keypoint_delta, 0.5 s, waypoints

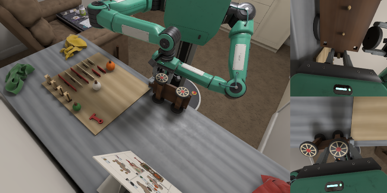R 115 564 577, 0 100 1, -85 0 53, 67. L 73 657 620, -59 0 -81, -1 -100 1, 28. Camera 724, 5 78 63, 100 -6 0

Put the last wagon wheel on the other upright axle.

R500504499492499505509499495 L500500500499527501499471501
